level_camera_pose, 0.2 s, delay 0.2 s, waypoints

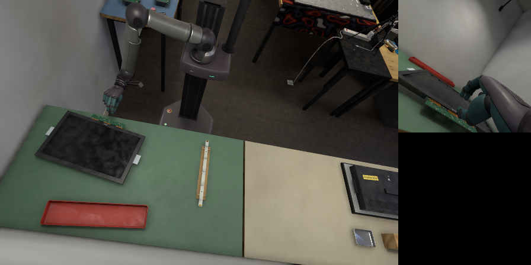R -310 982 612, -20 67 -71, -18 -74 -65, 22, tips 15 27 124, 23 65 125, 6 65 125, -10 40 66, -21 39 60. Base. Camera 1922, 15 87 46, 99 -16 0
R423745403480567429482426435022t500500500i500500500m500500500r500500500l500500500 B500500500

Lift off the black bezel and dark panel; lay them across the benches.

R420745406479564426483423438014t500502500i500499500m500499500r500500499l500500499
